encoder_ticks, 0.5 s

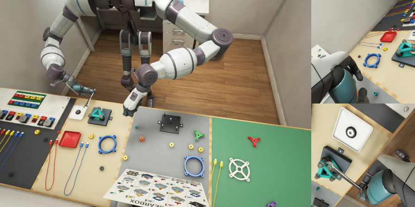R joints 29 54 -22 120 91 -69 124, 520 -140 100, 3 99 -10, -1 -10 -100, 0, tips 22 48 153, 28 67 154, 6 66 155. L joints 84 63 -69 120 59 -59 32, 655 205 173, -1 -1 -100, -88 47 0, 10, tips 24 -37 133, 26 -80 135, 9 -54 93. Torso joints 485. Base. Camera 1069 439 984, -51 -13 -85, -18 98 -4
2374,2657,1802,3415,3079,1264,3457,0,22,48,153,28,67,154,6,66,155,3006,2764,1259,3417,2723,1372,2409,10,24,-37,133,26,-80,135,9,-54,93,485,0,0,2048

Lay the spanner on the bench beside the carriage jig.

2178,2617,1840,3560,2724,1466,3770,0,23,63,148,29,54,149,6,63,153,3006,2763,1259,3417,2722,1371,2409,11,24,-36,133,25,-80,135,9,-54,92,485,0,0,2048
